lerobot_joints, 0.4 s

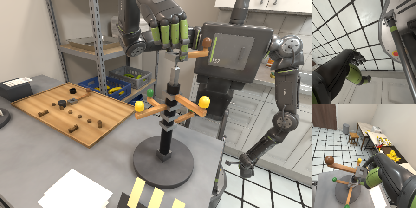R joints 85 32 -37 76 90 -100 3, 527 -155 1239, -19 22 -96, 70 72 3, 21, tips 17 21 124, 16 71 125, 7 45 63, -10 43 56, -22 42 51. L joints 21 21 -119 43 68 -42 68, 43 283 461, -87 5 -49, -47 -39 79, 50, tips 15 -14 125, 21 -79 126, 4 -80 125, -12 -80 122, -28 -82 109. Torso joints 458. Base. Camera 910 -71 1327, -82 -26 -51, -34 94 7
{"right_j1.pos": 85.3, "right_j2.pos": 31.8, "right_j3.pos": -36.5, "right_j4.pos": 76.0, "right_j5.pos": 89.8, "right_j6.pos": -99.9, "right_j7.pos": 3.2, "right_grip.pos": 22, "right_thumb_x.pos": 16.7, "right_thumb_y.pos": 21.4, "right_thumb_z.pos": 124.2, "right_index_x.pos": 16.5, "right_index_y.pos": 70.7, "right_index_z.pos": 125.3, "right_middle_x.pos": 6.6, "right_middle_y.pos": 44.9, "right_middle_z.pos": 62.9, "right_ring_x.pos": -10.0, "right_ring_y.pos": 42.8, "right_ring_z.pos": 55.8, "right_little_x.pos": -21.9, "right_little_y.pos": 41.9, "right_little_z.pos": 50.5, "left_j1.pos": 21.5, "left_j2.pos": 20.9, "left_j3.pos": -118.7, "left_j4.pos": 42.7, "left_j5.pos": 68.0, "left_j6.pos": -42.2, "left_j7.pos": 67.7, "left_grip.pos": 52, "left_thumb_x.pos": 15.0, "left_thumb_y.pos": -14.5, "left_thumb_z.pos": 124.6, "left_index_x.pos": 21.0, "left_index_y.pos": -79.2, "left_index_z.pos": 125.6, "left_middle_x.pos": 4.0, "left_middle_y.pos": -79.6, "left_middle_z.pos": 125.3, "left_ring_x.pos": -12.4, "left_ring_y.pos": -79.6, "left_ring_z.pos": 121.7, "left_little_x.pos": -27.6, "left_little_y.pos": -82.1, "left_little_z.pos": 109.5, "t1.pos": 458.1, "forward.pos": 0.0, "left.pos": 0.0, "turn_left.pos": 0.0}

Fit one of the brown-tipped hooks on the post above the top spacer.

{"right_j1.pos": 81.1, "right_j2.pos": 33.4, "right_j3.pos": -35.8, "right_j4.pos": 80.1, "right_j5.pos": 90.1, "right_j6.pos": -98.1, "right_j7.pos": 3.5, "right_grip.pos": 7, "right_thumb_x.pos": 18.4, "right_thumb_y.pos": 49.4, "right_thumb_z.pos": 116.1, "right_index_x.pos": 19.3, "right_index_y.pos": 43.6, "right_index_z.pos": 115.9, "right_middle_x.pos": 6.6, "right_middle_y.pos": 45.0, "right_middle_z.pos": 63.0, "right_ring_x.pos": -10.4, "right_ring_y.pos": 42.4, "right_ring_z.pos": 55.9, "right_little_x.pos": -21.4, "right_little_y.pos": 41.6, "right_little_z.pos": 50.7, "left_j1.pos": 21.5, "left_j2.pos": 20.9, "left_j3.pos": -118.7, "left_j4.pos": 42.7, "left_j5.pos": 68.0, "left_j6.pos": -42.2, "left_j7.pos": 67.7, "left_grip.pos": 52, "left_thumb_x.pos": 15.5, "left_thumb_y.pos": -13.9, "left_thumb_z.pos": 124.2, "left_index_x.pos": 21.0, "left_index_y.pos": -79.3, "left_index_z.pos": 125.6, "left_middle_x.pos": 4.1, "left_middle_y.pos": -78.9, "left_middle_z.pos": 125.4, "left_ring_x.pos": -12.4, "left_ring_y.pos": -79.5, "left_ring_z.pos": 121.7, "left_little_x.pos": -27.5, "left_little_y.pos": -82.0, "left_little_z.pos": 109.5, "t1.pos": 458.1, "forward.pos": 0.0, "left.pos": -0.1, "turn_left.pos": 0.0}
